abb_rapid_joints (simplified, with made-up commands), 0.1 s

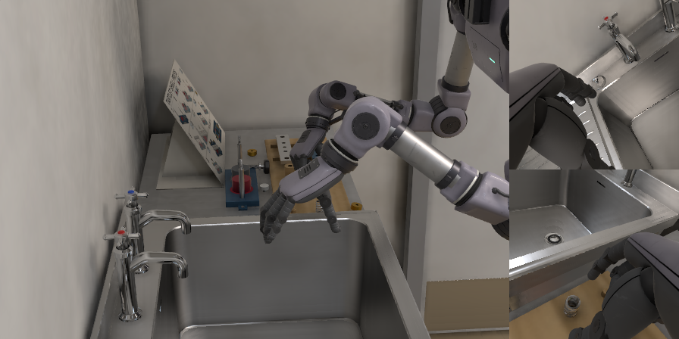R joints 0 12 111 44 -86 -19, 418 -207 89, -22 26 -94, 82 57 -4, 41, tips 15 8 125, 24 84 126, 5 43 74, -11 40 66, -27 37 59. L joints 17 41 115 38 -89 16, 520 425 293, 0 0 -100, -100 0 0, 96, tips 15 12 123, 26 -105 124, 5 -106 125, -16 -106 122, -40 -102 103. Torso joints 588. Base. Camera 634 1608 923, -3 -92 -40, -100 4 -3
T_ROB_R: MoveAbsJ [-0.3,11.8,110.9,44.4,-86.2,-18.8], v10, fine, tool0;
T_ROB_R: g_MoveTo 41.0;
T_ROB_R: Set_thumb [15.4,7.8,124.5];
T_ROB_R: Set_index [23.9,84.4,125.8];
T_ROB_R: Set_middle [5.0,43.2,74.1];
T_ROB_R: Set_ring [-11.3,40.4,65.6];
T_ROB_R: Set_little [-27.0,37.4,59.1];
T_ROB_L: MoveAbsJ [16.6,40.5,115.1,37.5,-89.2,16.0], v10, fine, tool0;
T_ROB_L: g_MoveTo 96.0;
T_ROB_L: Set_thumb [15.0,12.0,123.1];
T_ROB_L: Set_index [25.9,-105.4,124.4];
T_ROB_L: Set_middle [5.0,-106.2,125.3];
T_ROB_L: Set_ring [-16.1,-106.3,121.7];
T_ROB_L: Set_little [-39.7,-102.0,103.2];
Set_torso [588.1];
Set_base [0.0,0.0,0.0];

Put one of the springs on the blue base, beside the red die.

T_ROB_R: MoveAbsJ [-0.3,10.5,110.2,43.2,-86.0,-19.6], v60, fine, tool0;
T_ROB_R: g_MoveTo 38.7;
T_ROB_R: Set_thumb [15.4,9.8,124.5];
T_ROB_R: Set_index [23.9,81.3,125.8];
T_ROB_R: Set_middle [5.0,43.2,74.2];
T_ROB_R: Set_ring [-11.5,40.3,65.7];
T_ROB_R: Set_little [-27.3,37.4,59.2];
T_ROB_L: MoveAbsJ [16.6,40.7,115.1,37.6,-89.2,16.0], v10, fine, tool0;
Set_base [-0.2,0.0,0.0];
